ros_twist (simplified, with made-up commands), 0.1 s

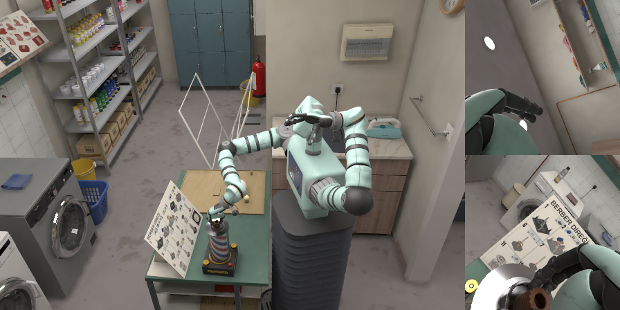R 441 36 1147, 0 0 -100, 97 -25 0, 18, tips 7 22 104, 20 51 104, 5 55 106. L 156 259 1711, 81 54 -21, -58 69 -44, 81, tips 13 10 103, 18 -89 104, 3 -90 105. Base. Camera 511 1226 2340, -11 -81 -57, -98 18 -6

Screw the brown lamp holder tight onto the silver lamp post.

right_twist: {linear: {x: 0.000, y: 0.000, z: 0.000}, angular: {x: 0.00, y: 0.00, z: 0.00}}
right_gripper: {position: 0.004}
right_thumb: {thumb_x: 0.016, thumb_y: 0.000, thumb_z: -0.009}
right_index: {index_x: 0.000, index_y: 0.000, index_z: 0.000}
right_middle: {middle_x: 0.000, middle_y: 0.000, middle_z: 0.000}
left_twist: {linear: {x: 0.000, y: 0.000, z: 0.000}, angular: {x: 0.00, y: 0.00, z: 0.00}}
left_gripper: {position: 0.081}
left_thumb: {thumb_x: 0.000, thumb_y: 0.000, thumb_z: 0.000}
left_index: {index_x: 0.000, index_y: 0.000, index_z: 0.000}
left_middle: {middle_x: 0.000, middle_y: 0.000, middle_z: 0.000}
cmd_vel: {linear: {x: 0.000, y: 0.000}, angular: {z: 0.00}}
